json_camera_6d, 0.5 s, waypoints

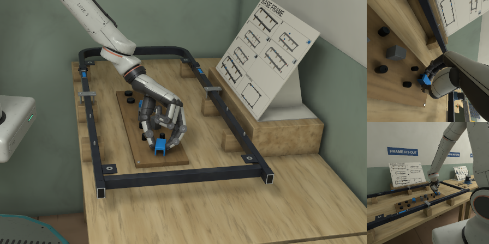R -65 58 1471, -5 100 -6, 100 5 4, 23, tips 22 45 176, 34 90 178, 9 89 178, -14 58 84, -30 58 76. Base. Camera 764, 6 -89 -45
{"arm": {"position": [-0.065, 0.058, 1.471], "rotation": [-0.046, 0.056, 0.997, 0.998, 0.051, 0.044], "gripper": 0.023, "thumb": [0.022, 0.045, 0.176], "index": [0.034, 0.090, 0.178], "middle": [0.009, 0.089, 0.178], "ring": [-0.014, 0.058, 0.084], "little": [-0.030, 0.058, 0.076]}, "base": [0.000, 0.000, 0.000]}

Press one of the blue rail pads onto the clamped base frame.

{"arm": {"position": [-0.081, -0.003, 1.468], "rotation": [-0.055, 0.057, 0.997, 0.997, 0.048, 0.052], "gripper": 0.007, "thumb": [0.024, 0.072, 0.167], "index": [0.032, 0.078, 0.175], "middle": [0.008, 0.075, 0.173], "ring": [-0.014, 0.060, 0.079], "little": [-0.030, 0.059, 0.073]}, "base": [0.000, 0.000, 0.000]}
